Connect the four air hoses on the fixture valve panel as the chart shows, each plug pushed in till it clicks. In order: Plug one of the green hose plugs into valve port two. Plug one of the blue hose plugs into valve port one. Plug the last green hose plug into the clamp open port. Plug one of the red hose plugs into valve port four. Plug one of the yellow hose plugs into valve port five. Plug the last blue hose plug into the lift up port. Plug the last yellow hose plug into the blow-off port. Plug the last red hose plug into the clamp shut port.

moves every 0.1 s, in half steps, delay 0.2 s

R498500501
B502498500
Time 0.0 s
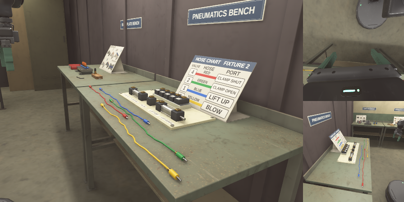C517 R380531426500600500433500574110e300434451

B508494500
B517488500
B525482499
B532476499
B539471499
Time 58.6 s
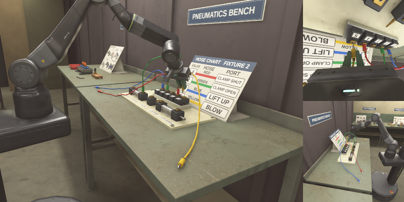C517 R544563512534577554416500554013e448461477

hold
hold
hold
R497504502
R495512503499500498500
R497516502
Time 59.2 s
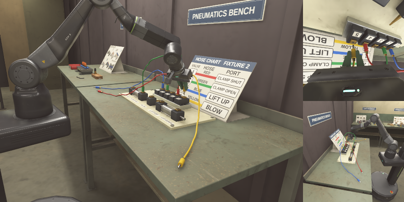C517 R545565514534576555416500554013e450463478

R497514502
R497516500
R497520500
R497524502498498501500
R497526502
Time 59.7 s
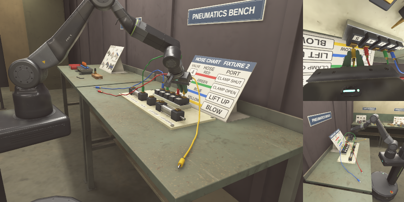C517 R545569514535576554416501554013e451464479

R497522502498500501500
R497526502
R498528504
R498524504
R498526504
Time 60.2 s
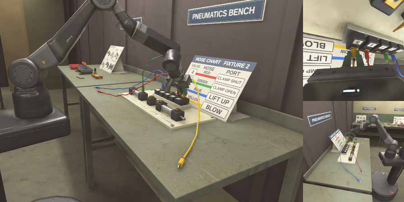C517 R545572514535576555415501553014e453466479

hold
R498520504
R498514504
R498512504
hold
hold
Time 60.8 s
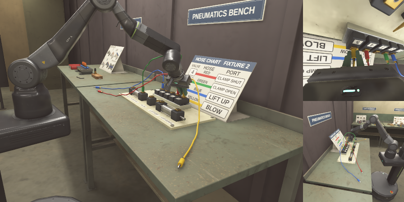C517 R545572514535576555416501554013e453466479

R497506502498500501500
R496500501500500500518
R496498501
hold
hold
R495496496
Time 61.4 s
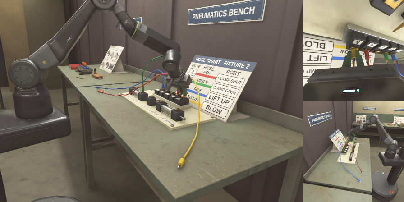C517 R545572514535576555416501553026e453466479

R482488486
R467478474
R442466467
R421462465
R401462475495500503500
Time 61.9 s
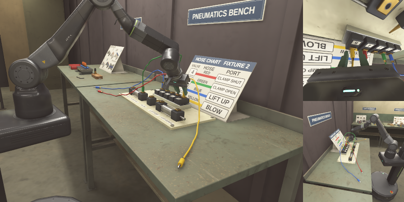C517 R542569512535576554415501553031e450463477

R389466485489498508500
R382472500479498512500
R380478511473500517500
R381482523468500520500
R383486532468500520500
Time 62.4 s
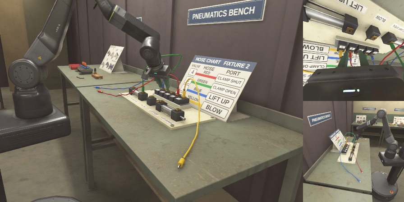C517 R516561506531582548415501553031e430447475

R385492542468500520500
R390496549468500520500
R396500557468500520500
R399502562469504519500
R409504562472518520500
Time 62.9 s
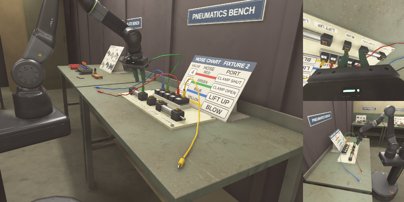C517 R486558516515596523415501553031e410440482

R418506561475534520500
R424508562476540522500
R426508565479542522500
R428510568483542524500
R430512571484544526500
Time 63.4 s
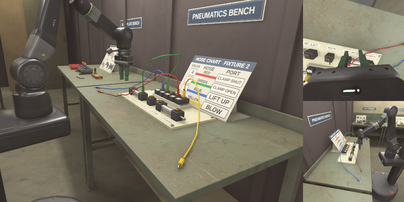C517 R462559532498600496428501569031e405441494

R434512573485544528500
R436514575488542528500
R437514577491542529500
R437514581492544530500
R441514583495544531500
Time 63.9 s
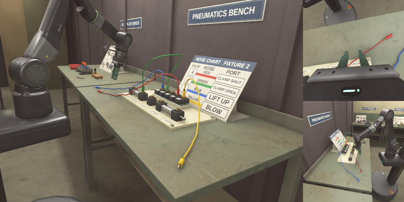C517 R444562551472595487460501592031e408448509

R444516587498544531500
R446516587500544532500
R448518589503542532500
R449520595505536531500
R450522599506526533500
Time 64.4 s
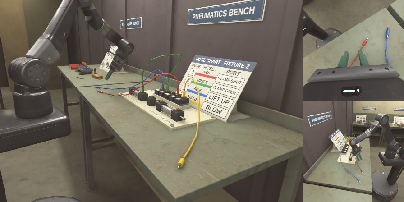C517 R427567576442581500502501600031e413460524

R452526602506516530500
R457528602506508523500
R462530591505502514500
R471530577
R484526553504502502500
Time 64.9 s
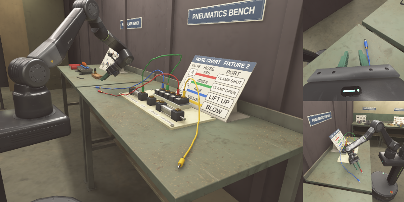C517 R416573600426566512517502598031e416472536

R492520533
R499510516
R501502504
hold
hold
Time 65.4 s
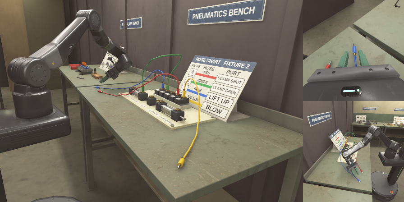C517 R411580613424564513518501598031e415482545

hold
hold
R502498496
hold
R502498496
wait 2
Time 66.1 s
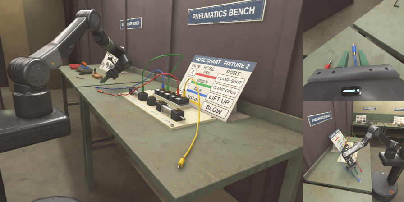C517 R411580613424564514518500598031e415482544

hold
R480512502
R459526507502498499500
R456536507
R469536505
R482530503
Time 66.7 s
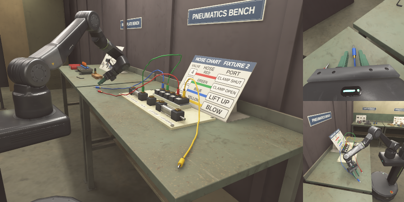C517 R406584614425564513517500599031e413483546

R493522500
R496510498
R499504498
R500500497
hold
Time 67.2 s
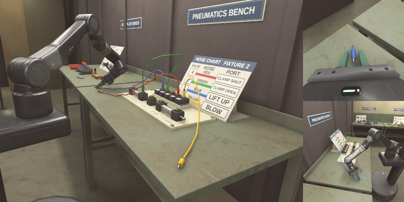C517 R402590615425564513517500599031e412487549

R500498497500500500468
hold
hold
hold
hold
hold
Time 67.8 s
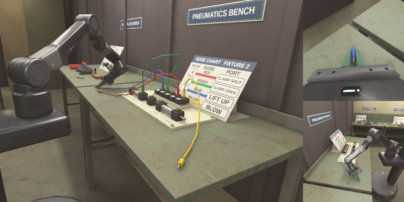C517 R403590615425564513517500599013e412487549

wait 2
R503478490
R511456480
R524438461500492493500
R536432443498482484500
R548428429498476477500
R557430421498472472500
